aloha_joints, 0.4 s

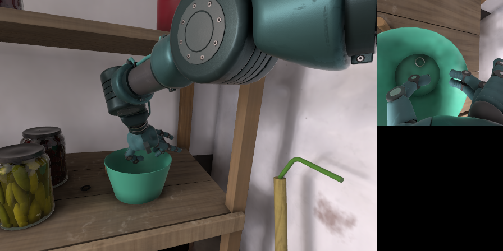R joints -71 91 27 36 38 80, 446 744 117, 52 11 -85, 70 -63 35, 37, tips 0 -29 128, 35 102 129, 12 26 131, -12 26 131, -35 102 130. Camera -93 353 406, 88 41 -25, 43 -90 7
[-1.242, 1.593, 0.465, 0.626, 0.668, 1.396, 0.29, 0.000, -0.029, 0.128, 0.035, 0.102, 0.129, 0.012, 0.026, 0.131, -0.012, 0.026, 0.131, -0.035, 0.102, 0.130]

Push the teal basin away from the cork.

[-1.275, 1.516, 0.542, 0.549, 0.678, 1.491, 0.29, 0.000, -0.029, 0.129, 0.035, 0.102, 0.129, 0.012, 0.025, 0.131, -0.012, 0.027, 0.131, -0.035, 0.102, 0.129]
